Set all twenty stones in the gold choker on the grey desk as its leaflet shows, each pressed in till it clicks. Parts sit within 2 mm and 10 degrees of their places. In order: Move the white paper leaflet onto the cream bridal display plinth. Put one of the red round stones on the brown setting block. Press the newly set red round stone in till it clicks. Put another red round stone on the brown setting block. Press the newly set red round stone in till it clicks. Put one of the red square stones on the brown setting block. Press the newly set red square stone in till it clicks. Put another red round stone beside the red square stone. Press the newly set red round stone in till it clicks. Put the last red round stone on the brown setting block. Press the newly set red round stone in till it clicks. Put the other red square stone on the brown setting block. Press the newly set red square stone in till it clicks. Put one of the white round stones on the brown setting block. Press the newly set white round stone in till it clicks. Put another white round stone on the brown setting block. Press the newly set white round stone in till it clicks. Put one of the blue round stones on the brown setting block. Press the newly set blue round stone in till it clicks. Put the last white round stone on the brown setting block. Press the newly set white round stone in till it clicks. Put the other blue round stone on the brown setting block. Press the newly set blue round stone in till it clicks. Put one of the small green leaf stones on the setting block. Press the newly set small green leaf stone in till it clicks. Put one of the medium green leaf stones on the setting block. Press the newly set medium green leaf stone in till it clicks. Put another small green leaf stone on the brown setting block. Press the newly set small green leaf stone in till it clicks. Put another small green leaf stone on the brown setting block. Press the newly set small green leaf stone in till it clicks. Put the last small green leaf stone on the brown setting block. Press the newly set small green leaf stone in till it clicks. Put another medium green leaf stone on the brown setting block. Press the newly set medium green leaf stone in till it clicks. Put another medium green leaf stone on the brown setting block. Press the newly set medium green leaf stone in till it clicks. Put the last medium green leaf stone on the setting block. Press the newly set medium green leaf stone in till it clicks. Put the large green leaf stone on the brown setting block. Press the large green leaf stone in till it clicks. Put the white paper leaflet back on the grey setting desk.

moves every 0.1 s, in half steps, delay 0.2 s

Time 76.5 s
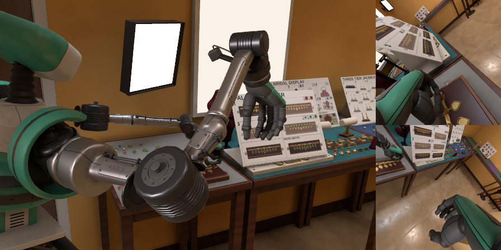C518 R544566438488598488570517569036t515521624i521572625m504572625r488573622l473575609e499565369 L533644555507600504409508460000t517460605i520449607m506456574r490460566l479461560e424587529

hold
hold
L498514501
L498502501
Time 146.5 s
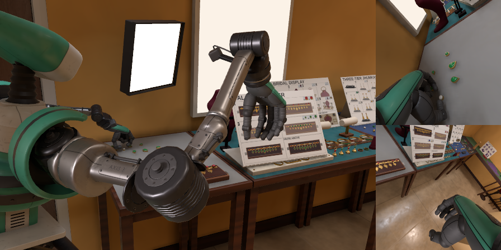C518 R544567438487598488570518569036t515521624i521572625m504572625r488573622l473575609e499565369 L433650611505600505425507435012t517472606i517433608m507456574r490460566l479461560e335586558

L502512499
hold
hold
hold
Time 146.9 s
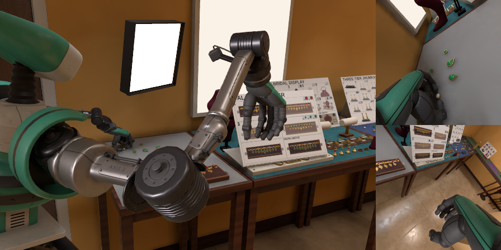C518 R544566438487598488570518569036t515521624i521572625m504572625r488573622l473575609e499565369 L433653611506600506425508435012t517472606i517433608m507456575r490460566l479461560e336587558

hold
Lt500498501i500503500
Lt500495501i500505500
hold
Li501505500
Li501505500
Lt500499500i500505500
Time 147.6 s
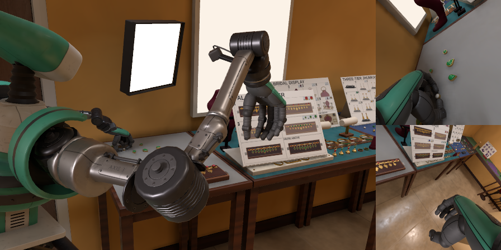C518 R544567438487598488570518569036t515521624i521572625m504572625r488573622l473575609e499565369 L433653611506600506425508435006t517468607i518438608m507456574r490460566l479461560e336587558

Lt500498500i500505500
Lt500497500i500505500
Lt500500499i500501499
Lt501498498i501503497m500500498r500500499l500500499
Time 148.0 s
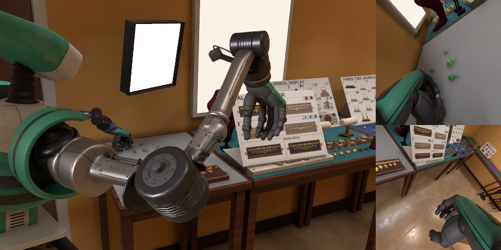C518 R544567438487598488570518569036t515521624i521572625m504572625r488573622l473575609e499565369 L433653611506600506425508435002t517466607i518444609m507456574r490460566l479461560e336587558

L498498501t501496497i501504496m500500497r500500497l501500497
L500486500t501497498i501503498m500500497
L502474499t500496498i501504498m500500497r500500497
L511472489500498500500t500497499m500500497r500500497l500500498
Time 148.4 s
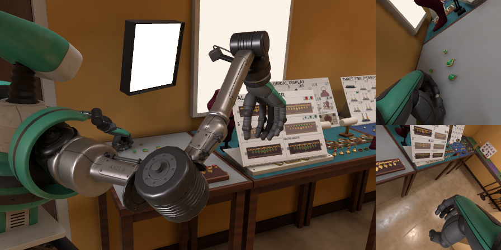C518 R544567438487598488570518569036t515521624i521572625m504572625r488573622l473575609e499565369 L433653611506600506425508435002t518466606i519443608m507456572r490460564l479461558e336587558

L524476476m500500497l500500498
L551486455500496500500m500500497r500500497l500500498
L576494435500494500500m500500497l500499498
L594500419500492500500e568524513
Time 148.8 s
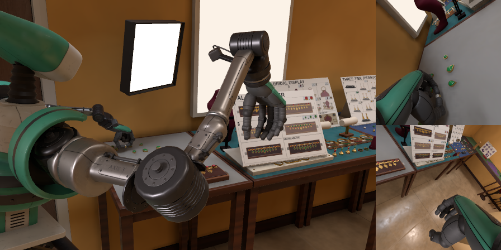C518 R544566438488598488570518569036t515521624i521572625m504572625r488573622l473575609e499565369 L436648608506600506426508434001t518466606i519444608m507456569r490460561l479461555e336586559

L599500412500492500500t500496498i500505498m500500497r500499498l500499498e581524510
L602498410500492500500m500500497e591528505
L604496409500492500500r500499498l500499498e598530499
L603492407500492500500m500499498e606526493
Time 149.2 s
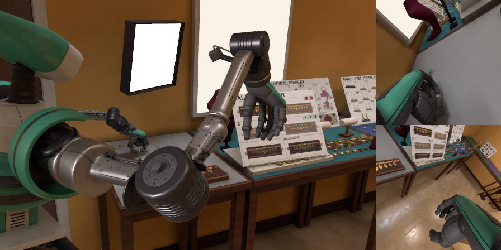C518 R544566438488598488570518569036t515521624i521572625m504572625r488573622l473575609e499565369 L456647592506600505429508430001t518466606i519444608m507456565r490460558l479460553e348591561

L604482409500492500500e610518485
L602476410501492502500r499499499l500499499e614512477
L601474408500494500500e617506467
L601480408500494500500e616504457
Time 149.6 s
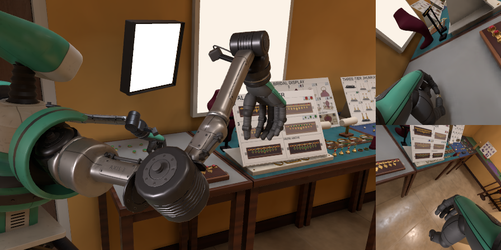C518 R544566438488598488570518569036t515521624i521572625m504572625r488573622l473575609e499565370 L478645574505600505433507426002t518466606i518444608m507455563r491459557l478459551e370596561

L602488410502492499500r500498499e615500446
L596500415502492499500e608500436
L587502422502494499500e594496435
L563504444500496500500
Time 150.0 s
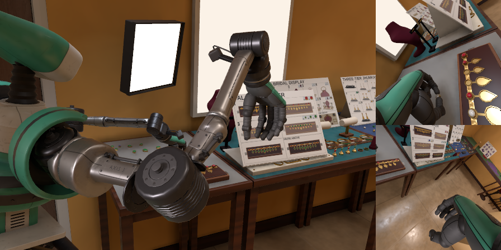C518 R544567438488598488570518569036t515521624i521572625m504572625r488573622l473575609e499565370 L500642556505600506437507422002t518466606i518444608m507455563r490457556l478458551e394597553

L539504465
L517502486500498497500
hold
hold
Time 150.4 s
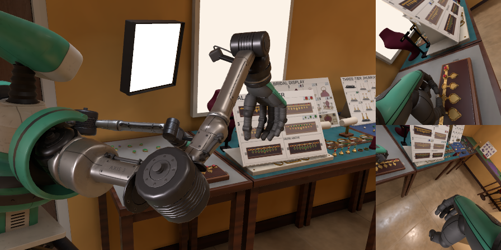C518 R544567438487598488570518569036t515521624i521572625m504572625r488573622l473575609e499565369 L512642546505600506440508421002t518466606i518444608m507455563r490457556l478458551e410596542

hold
hold
hold
L500506500
L500512500
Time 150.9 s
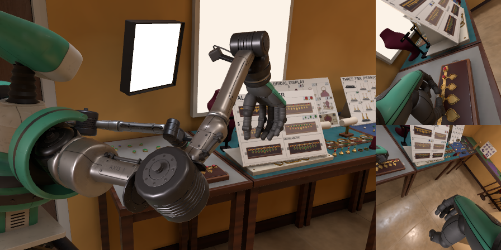C518 R544567438487598488570518569036t515521624i521572625m504572625r488573622l473575609e499565369 L512642546505600506440508420002t518466606i518444608m507455563r490457556l478458551e410596542

L500514500
L500512500
hold
hold
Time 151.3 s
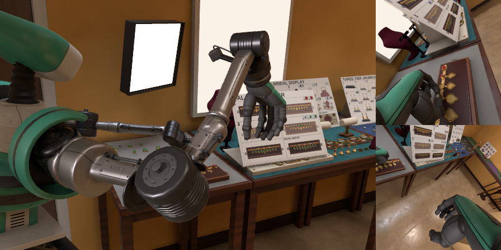C518 R544567438487598488570518569036t515521624i521572625m504572625r488573622l473575609e499565369 L512645546505600506440508420002t518466606i518444608m507455563r490457556l478458551e410598542

hold
L500500500498498501500t500498499i500503499
Lt501500500i500501500
L500498500501498502500t500501500i500499500
L500496500t500502500i500498500
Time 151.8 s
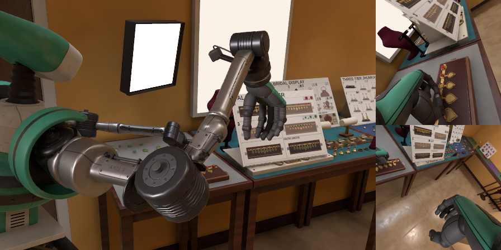C518 R544567438487598488570518569036t515521624i521572625m504572625r488573622l473575609e499565369 L512645546505600506440508420002t518466606i518444608m507455563r490457556l478458551e410598542

L500492500t500503500i500497500
L498488501t500503500i500497500
L498486501i499495499m500501504r500501502l500501501
L500488500t499500500m500501506r500502506l501502505
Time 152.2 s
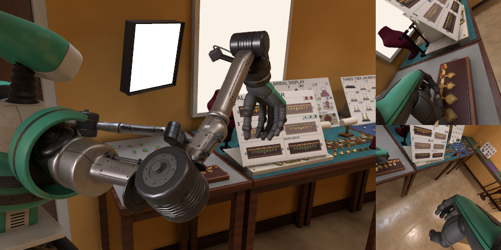C518 R544567438487598488570518569036t515521624i521572625m504572625r488573622l473575609e499565369 L512644546504600506441508420006t518469606i518441609m507455563r490457556l478458551e411597541

Lt500499500m500500506r500502504l500502504
Lm499500506r500503504l501502504
Lm499500505r500502504l500501504
Lm500500502
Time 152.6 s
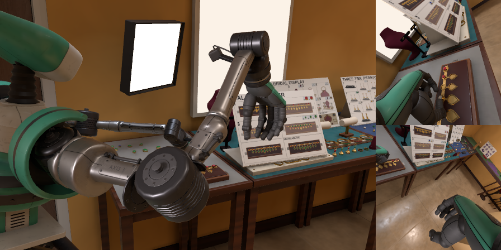C518 R544567438487598488570518569036t515521624i521572625m504572625r488573622l473575609e499565369 L512643546504600506441508420008t517469607i518437608m507456569r490459560l478460555e411597541

Lt500497500i500503500m500500503r500499504l500500503
L497500500t500495500i501505500l501500502
L497500500499502498500
L497500502i501505500m500500501
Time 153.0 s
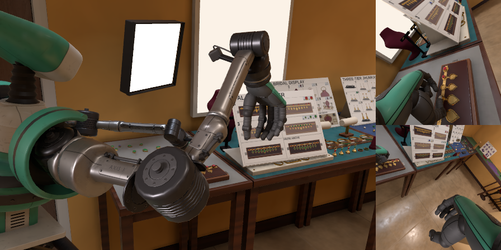C518 R544567438487598488570518569036t515521624i521572625m504572625r488573622l473575609e499565369 L512643546504600506441508420006t518468606i518438608m506456573r490460565l478461559e411597542

Li500505500
L498500501t500499500i500505500
L497502500t500498500i500505500
L497508500t500497500i501505500
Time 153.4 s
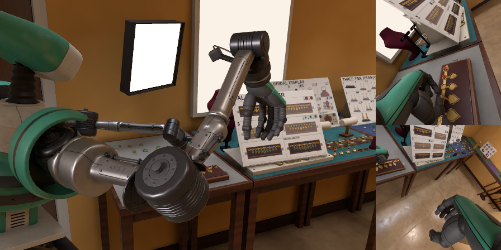C518 R544567438487598488570518569036t515521624i521572625m504572625r488573622l473575609e499565369 L512643546505600506440508420000t518464607i519444608m506456574r490460566l479461560e410597542

L498514501t500497500
L498518501t500496500
L498524501t500497498i500503498m500500499r500500499l500500499
L500528503m500500498r500500498l500500498
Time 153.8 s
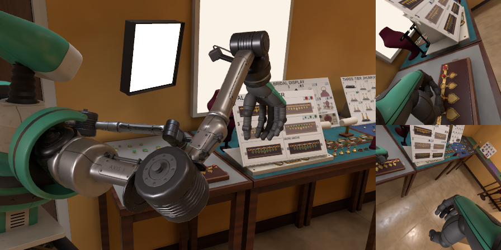C518 R544566438488598488570518569036t515521624i521572625m504572625r488573622l473575609e499565369 L512644546505600506440508420000t517462606i519449608m506456574r490460566l479461560e410597542

L501530504t501498499m500500497
Lr500500498
hold
L500512503
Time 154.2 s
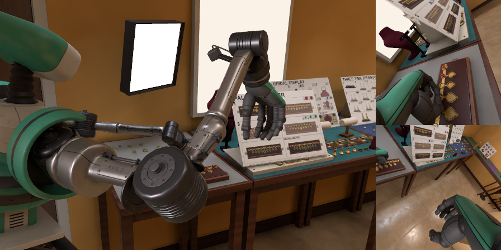C518 R544566437488598488570517569036t515521624i521572625m504572625r488573622l473575609e499565369 L512645546506600506440509420000t517462604i520450605m506456573r490460564l479461558e410598542

L500500503
L500498503
hold
Lm500500499l500499499
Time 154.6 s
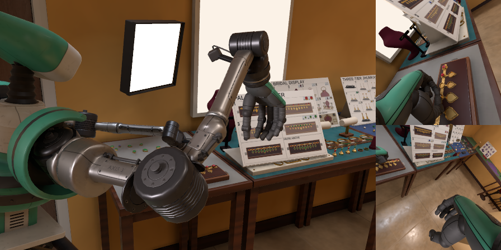C518 R544567438487598488570518569036t515521624i521572625m504572625r488573622l473575609e499565369 L512644546505600506440508420000t517462605i520450606m506456571r490460563l479461558e410598542

hold
L501500502
L501494502t501500500i500498500m500500501
L498486504t500505501i498490501m500500502r500500502l500500501
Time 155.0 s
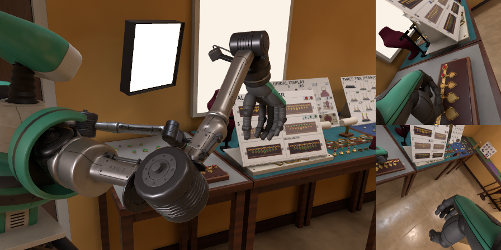C518 R544566438488598488570518569036t515521624i521572625m504572625r488573622l473575609e499565369 L512644546505600506440508420000t517462605i520450606m506456571r490460563l479460557e410598542

L489482511500498500500t500510502i498485501m500500503l500501503e493488513
L474484522500492500500t499510502i498487501r500500502e482490522
L450492544500484500500m500500502r500500502e465498533
L429498565500476500500t500502499e446506542
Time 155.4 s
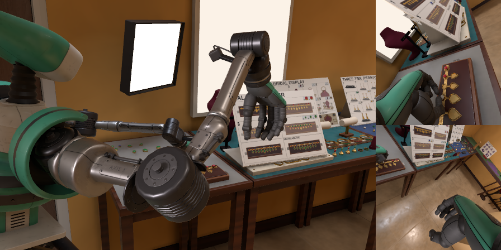C518 R544567438487598488570518569036t515521624i521572625m504572625r488573622l473575609e499565369 L511642547505600506441508420002t518466606i518441607m507456573r490460564l478460558e409597543

L413504583500470500500e434508546
L405508589500468500500e428508544
L402516592500468503500e424508539
L400522590500468503500e426506532
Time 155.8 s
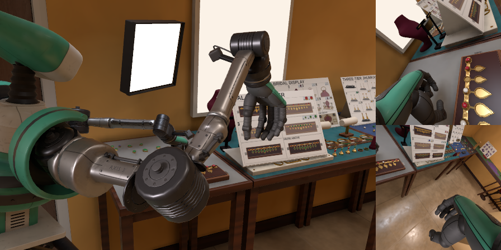C518 R544567438487598488570518569036t515521624i521572625m504572625r488573622l473575609e499565369 L497641559505600507454508412012t517472607i517434608m507456574r490460566l478461560e399597551

L400526590498466501500e427506527
L402520592500466500500e427502524
L402514592501468502500e432498520
L403506591501468502500e435494518
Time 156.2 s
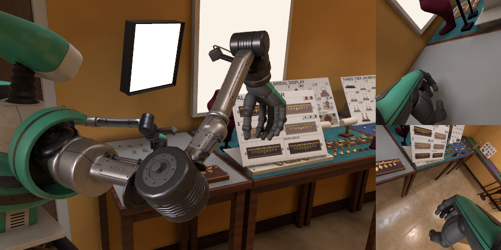C518 R544566438487598488570518569036t515521624i521572625m504572625r488573622l473575609e499565369 L474646579503600507479507403012t517472606i517434608m507456574r490460566l478461560e379599558

L403500591500468500500e438490515
L403500591500466500500e440488511
L403500591500466500500e446486509
L404504588500468500500
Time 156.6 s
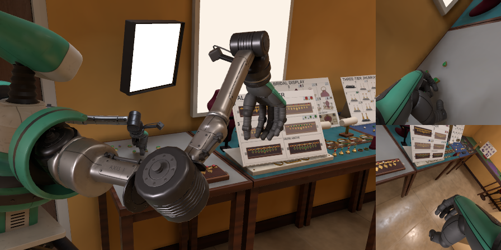C518 R544567438487598488570518569036t515521624i521572625m504572625r488573622l473575609e499565370 L453647597501600507501507400012t517472606i517434608m507456574r490460566l478461560e365597561

L408506584500470500500
L418506577501472502500
L440506557501480502500
L461506535500488500500
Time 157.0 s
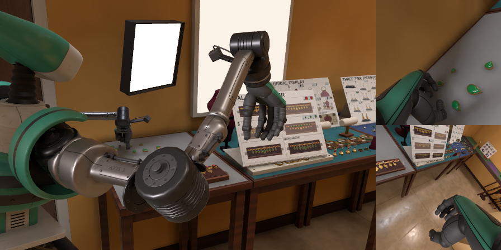C518 R544566438487598488570518569036t515521624i521572625m504572625r488573622l473575609e499565370 L433648615499600507524507403012t517472606i517434608m507456574r490460566l478461560e356595561

L482502516500494500500
hold
hold
L500500500
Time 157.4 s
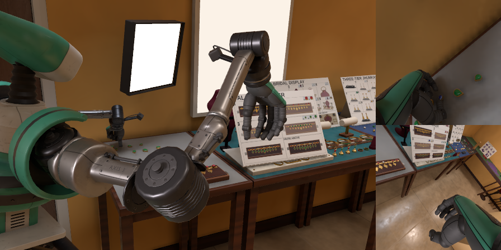C518 R544566438487598488570518569036t515521624i521572625m504572625r488573622l473575609e499565370 L426649621499600507531507405012t517472606i517434608m507456574r490460566l478461560e354595561

hold
L500508500
L500516500
L500518500
L500514500
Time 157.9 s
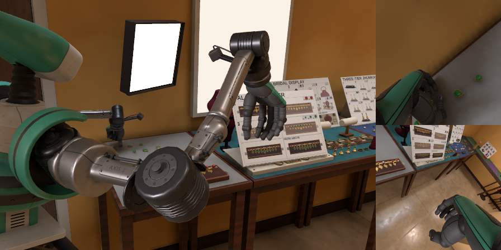C518 R544566438488598488570518569036t515521624i521572625m504572625r488573622l473575609e499565370 L426650621498600507531507405012t517472606i517434608m507456574r490460566l478461560e355596561

L499508498
hold
hold
L500500500
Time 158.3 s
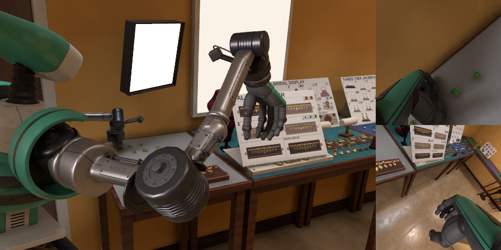C518 R544567438487598488570518569036t515521624i521572625m504572625r488573622l473575609e499565370 L426653621498600507531507405012t517472606i517434608m507456574r490460566l478461560e355596561

Lt500498500i500503500
Lt500495500i501505500
hold
Li501505500
Li500505500
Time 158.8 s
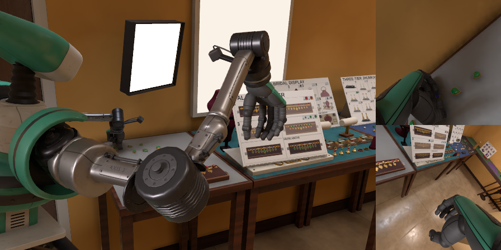C518 R544567438487598488570518569036t515521624i521572625m504572625r488573622l473575609e499565370 L426653621498600507531507405006t517468606i518438608m507456574r490460566l478461560e355596561

Lt500499500i500505500
Lt500498500i500505500
Lt500501500i500501499
Lt501499499i501502498m500500499r500500499l501500499
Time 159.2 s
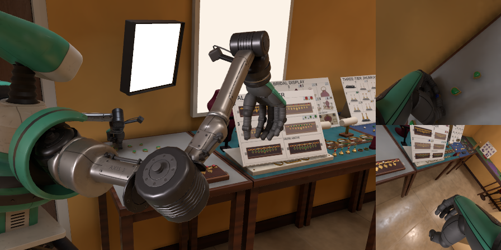C518 R544567438487598488570518569036t515521624i521572625m504572625r488573622l473575609e499565370 L426653621498600507531507405002t517467606i518443608m507456574r490460566l478461560e355596561

Lt501497498i501504497m500500497r500500497l501500497
L500498500
L500486500t500496498i500505498m500500497r500500497l501500497
L502474499m500500497r500500497l501500497
